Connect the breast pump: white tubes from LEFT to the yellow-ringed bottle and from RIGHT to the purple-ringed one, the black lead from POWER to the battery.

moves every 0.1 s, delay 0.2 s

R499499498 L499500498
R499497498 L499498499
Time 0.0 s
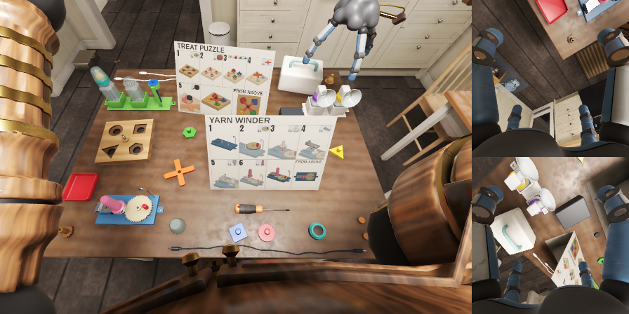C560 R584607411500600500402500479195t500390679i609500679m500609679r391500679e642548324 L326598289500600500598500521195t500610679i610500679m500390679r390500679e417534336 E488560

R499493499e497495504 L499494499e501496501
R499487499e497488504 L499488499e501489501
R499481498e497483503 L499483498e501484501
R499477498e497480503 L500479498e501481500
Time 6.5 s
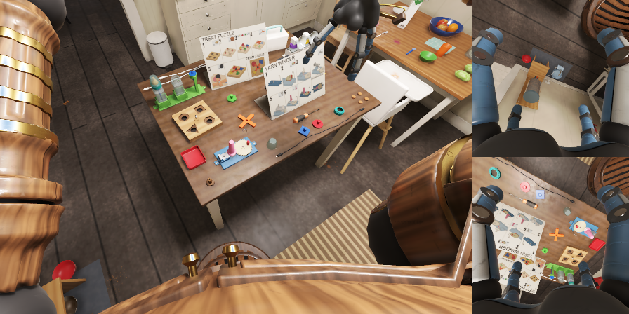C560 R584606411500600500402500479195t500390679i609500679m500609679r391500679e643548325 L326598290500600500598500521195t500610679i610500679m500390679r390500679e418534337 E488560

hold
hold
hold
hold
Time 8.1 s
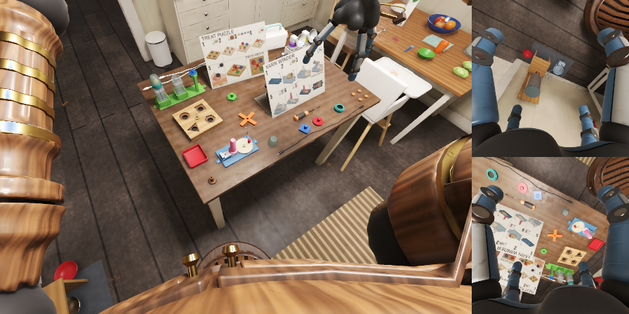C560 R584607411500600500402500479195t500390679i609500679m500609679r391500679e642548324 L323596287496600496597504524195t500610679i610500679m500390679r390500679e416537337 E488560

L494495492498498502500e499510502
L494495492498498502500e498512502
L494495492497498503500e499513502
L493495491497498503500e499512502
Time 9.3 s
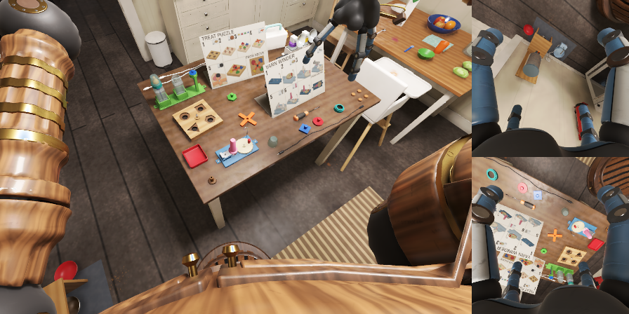C560 R584607411500600500402500479195t500390679i609500679m500609679r391500679e642548324 L316588277484597482592521533195t500610679i610500679m500390679r390500679e412550338 E488560

L493490491496497505500e499518501
L494490491495497505500e497521500
L494488492495498505500e497519500
L494488493495498505500e499519500
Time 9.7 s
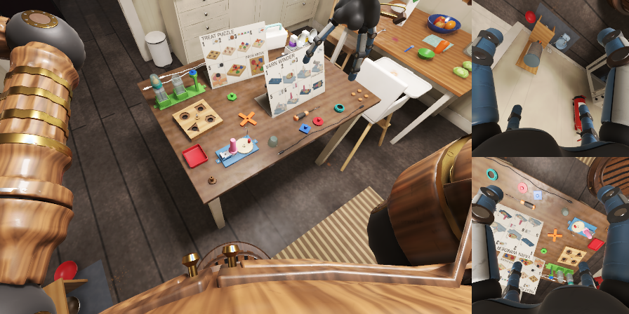C560 R584606411500600500402500479195t500390679i609500679m500609679r391500679e642547324 L313583274478594475589530536195t500610679i610500679m500390679r390500679e411556338 E488560

L494489493495497506500e498520499
L494488493495497506500e498522499
L495488494495497506500e497521498
L495487495495497506500e498523498
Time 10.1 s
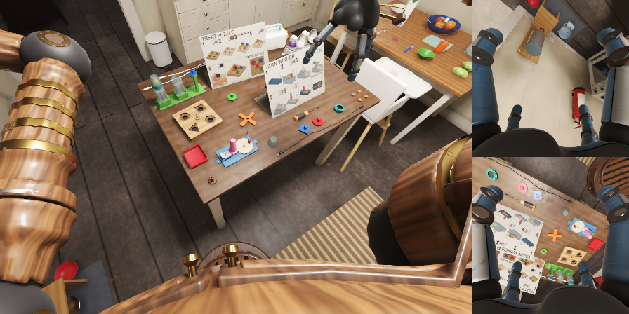C560 R584607411500600500402500479195t500390679i609500679m500609679r391500679e642548324 L310578271472590467584540536195t500610679i610500679m500390679r390500679e409564338 E488560

L495487496494498506500e497523497
L495488497494498506500e498524497
L496487498494498507500e497523496
L497486499494498507500e499524496
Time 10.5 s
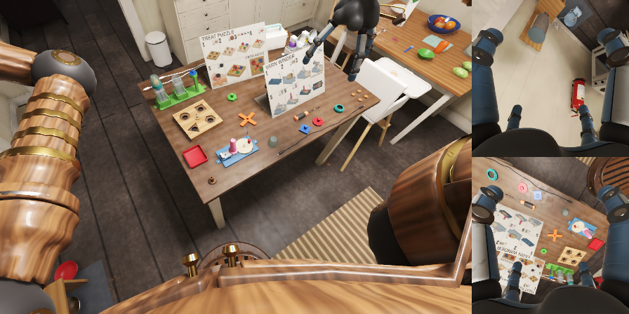C560 R584607411500600500402500479195t500390679i609500679m500609679r391500679e642548324 L309573269466585460579549536195t500610679i610500679m500390679r390500679e407573337 E488560

L497487500494498507500e498525495
L498488501494498507500e498526494
L498489502494499507500e497526493
L499488503494499507500e498525493
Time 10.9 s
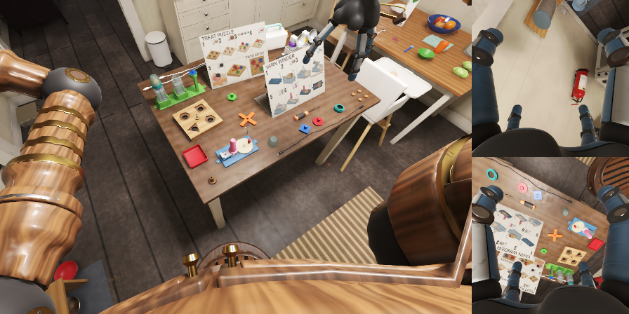C560 R584607411500600500402500479195t500390679i609500679m500609679r391500679e642548324 L307565269458576450571562533195t500610679i610500679m500390679r390500679e405582335 E488560

L500489504493499507500e498526492
L500490506493499507500e499527491
L500491508493499508500e499527490
L501492509493500508500e499527489
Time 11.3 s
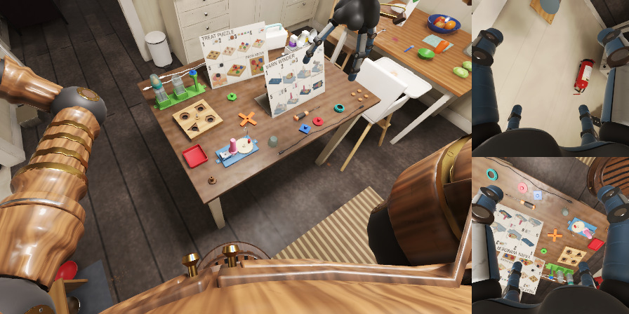C560 R584606411500600500402500479195t500390679i609500679m500609679r391500679e642548324 L307560271451565442564572528195t500610679i610500679m500390679r390500679e404593331 E488560

L502493511493501507500e500527489
L502494512493501507500e499527488
L503496513493501507500e500527487
L503497515493501507500e500527486
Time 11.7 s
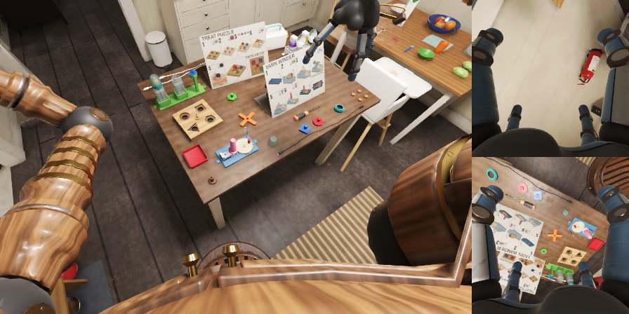C560 R584607411500600500402500479195t500390679i609500679m500609679r391500679e642548324 L307555276444553436555581519195t500610679i610500679m500390679r390500679e403604327 E488560

L504499516493502507500e500527484
L505501517493502507500e501527484
L505503518493502507500e501527483
L506505519492503506500e502527482
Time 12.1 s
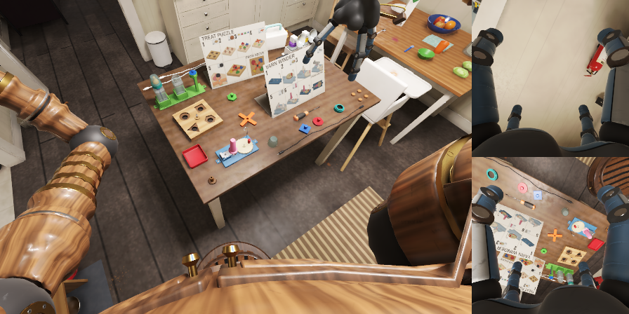C560 R584607411500600500402500479195t500390679i609500679m500609679r391500679e642548324 L309554283438539432545589509195t500610679i610500679m500390679r390500679e403616321 E488560

L507507520492503506500e503526482
L508510521493504506500e504526481
L509513522493504506500e504526480
L510515522492504506500e504525478
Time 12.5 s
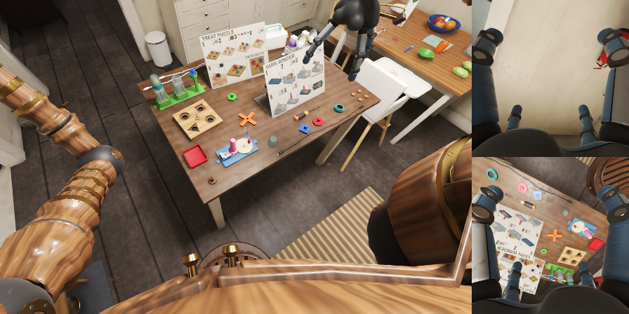C560 R584607411500600500402500479195t500390679i609500679m500609679r391500679e642548324 L312555293432524431536593496195t500610679i610500679m500390679r390500679e403628313 E488560

L510517522492505505500e505524478
L511519522493506505500e506523477
L512522521493506504500e506523476
L512524521493506504500e506522476
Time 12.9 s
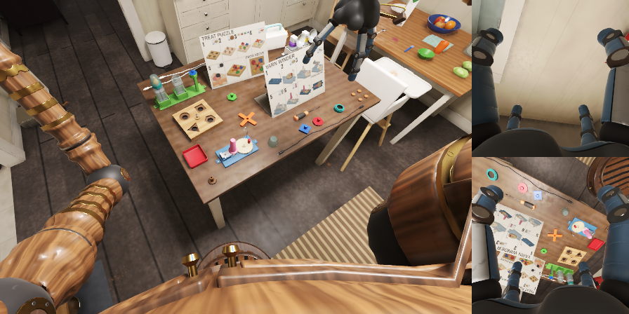C560 R584607411500600500402500479195t500390679i609500679m500609679r391500679e642548324 L317561304426509434527595483195t500610679i610500679m500390679r390500679e406639303 E488560

L513526521493507504500e507522475
L514528520493508503500e508521473
L514529519493509503500e509520472
L514530518493510502500e509520472
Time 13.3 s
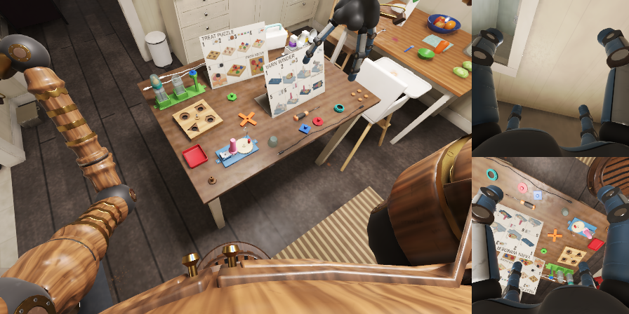C560 R584607411500600500402500479195t500390679i609500679m500609679r391500679e642548324 L323571315419497441518594470195t500610679i610500679m500390679r390500679e409650291 E488560

L514532516493510501500e509519471
L515533516493511501500e510518470
L515533515493512501500e511516469
L515534515493513500500e513515468
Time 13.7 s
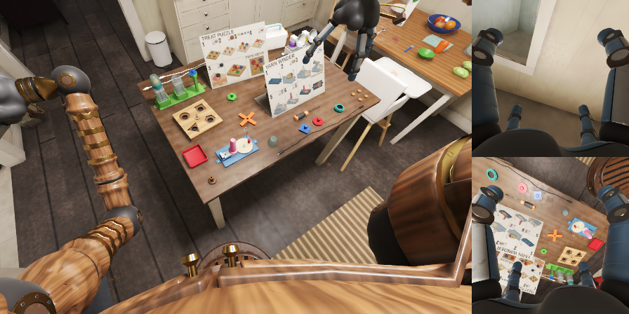C560 R584607411500600500402500479195t500390679i609500679m500609679r391500679e642548324 L328582323413489453510591459195t500610679i610500679m500390679r390500679e413659278 E488560

L515534516493514499500e514514469
L515535516493515498500e515513469
L514535517493516497500e517512469
L513535518493517497500e519510469
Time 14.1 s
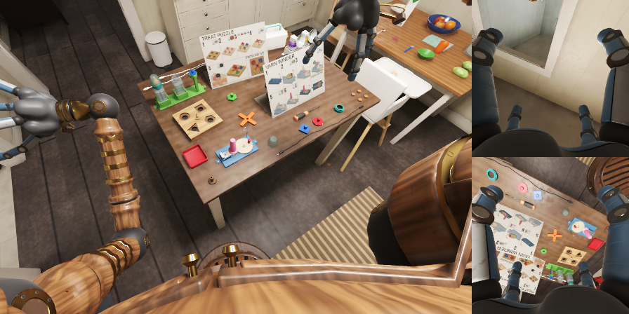C560 R584607411500600500402500479195t500390679i609500679m500609679r391500679e642548324 L336599333405484475499585447195t500610679i610500679m500390679r390500679e419666263 E488560

L513535519493519497500e520509469
L513535521493520496500e522507469
L514535522494521496500
L515532521495521497500
